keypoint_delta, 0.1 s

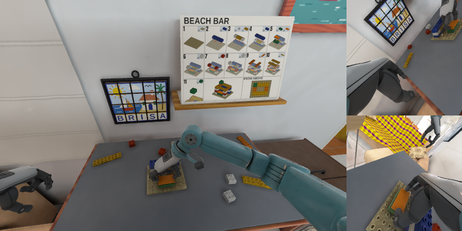R -29 499 280, 3 100 -7, -99 2 -16, 36, tips 15 12 112, 16 80 112, 6 45 65. L -388 395 173, 0 100 0, -15 0 -99, 26, tips 15 -18 124, 15 -75 125, 6 -44 74. Base. Head -16 34. Camera 548, 0 56 83, 100 0 0

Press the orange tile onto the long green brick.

R500503500485501498515500502t500504500i500496500m500500500 L500500500500500505499500496t500500500i500500500m500500500 B500500500 E500500
